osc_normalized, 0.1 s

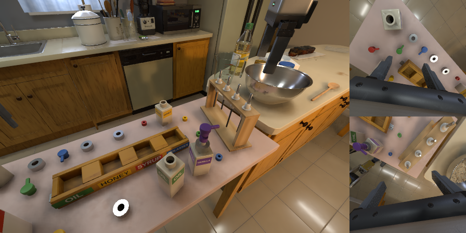R 434 -312 302, 0 0 -100, 87 -50 0, 110. L 425 339 189, 0 -1 -100, 74 -67 1, 72. Base. Camera 123 -18 424, 75 -16 -64, -21 -98 0

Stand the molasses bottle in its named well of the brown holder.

[0.000, 0.000, 0.000, 0.000, 0.000, 0.000, -1.00, 0.011, 0.142, -0.040, -0.005, 0.001, 0.097, -0.31, 0.000, 0.000, 0.000]
